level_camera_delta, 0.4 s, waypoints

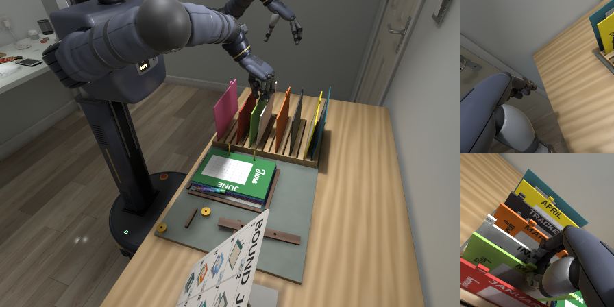R 89 410 758, 0 100 0, 94 0 -33, 7, tips 15 35 125, 24 58 126, 7 58 125, -9 41 65, -21 39 60. L 190 329 1038, 0 100 0, -96 0 29, 96, tips 15 12 123, 21 -106 124, 4 -106 125, -12 -107 122, -28 -104 102. Base. Camera 578, -1 65 76, 100 2 0

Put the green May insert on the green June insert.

R495508502500500500501t499501499i499501500m501501500r500500500l500499500 L500500500
